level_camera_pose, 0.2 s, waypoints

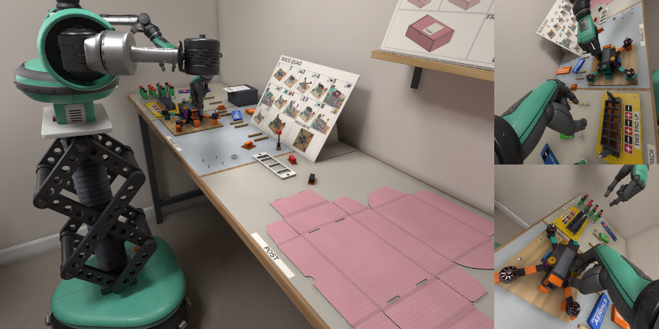R -200 403 1294, 0 100 1, -54 0 84, 7, tips 15 35 125, 23 57 125, 6 58 125, -10 41 66, -21 39 59. L -361 309 1521, 1 100 0, -92 0 39, 21, tips 15 -22 125, 15 -72 125, 6 -44 75, -10 -40 66, -21 -39 60. Base. Camera 494, 0 47 88, 100 1 0
R450601573500600501446500584007t500500500i500500500m500500500r500500500l500500500 L410577630501600500408500539021t500500500i500500500m500500500r500500500l500500500 B500500500

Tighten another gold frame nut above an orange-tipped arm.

R450601573501600500474500597000t502514495i499493498m500493497r500500497l500501498 L410577630501600500408501539021m499500501
